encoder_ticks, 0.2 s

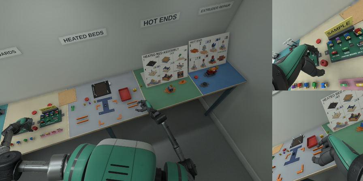R joints 25 24 -33 114 40 -50 63, 495 47 123, 0 85 -52, 100 0 0, 25, tips 15 19 124, 15 74 125, 6 44 75, -10 40 67, -21 39 60. L joints 53 113 -91 69 135 -24 -18, 209 817 61, 0 1 -100, -71 -71 0, 67, tips 15 -7 125, 24 -89 126, 6 -89 125, -10 -40 66, -21 -39 60. Torso joints 275. Base. Camera 26 -66 1061, 54 14 -83, 20 -98 -3
2337,2318,1675,3345,2507,1478,2765,25,15,19,124,15,74,125,6,44,75,-10,40,67,-21,39,60,2656,3338,1011,2831,3581,1772,1843,67,15,-7,125,24,-89,126,6,-89,125,-10,-40,66,-21,-39,60,275,0,0,2048

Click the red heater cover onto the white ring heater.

2337,2319,1675,3345,2507,1478,2765,25,14,19,125,15,74,125,6,44,75,-10,40,67,-21,39,60,2658,3335,1003,2836,3582,1782,1844,60,15,-10,125,24,-83,126,6,-82,125,-10,-40,66,-21,-39,60,275,0,0,2048
